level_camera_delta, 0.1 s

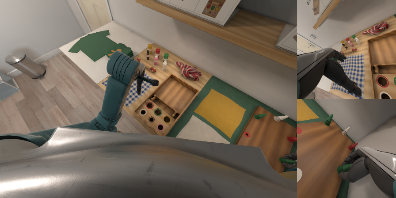R 700 588 -56, 8 100 -2, 74 -5 67, 18, tips 15 30 124, 24 63 125, 7 62 125. L -38 392 293, 0 100 0, -10 0 -100, 96, tips 15 12 123, 21 -106 124, 4 -106 125. Base. Camera 630, 0 89 45, 100 0 0

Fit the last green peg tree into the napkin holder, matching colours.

R500503500500500500485t500504499i499497499m500498499
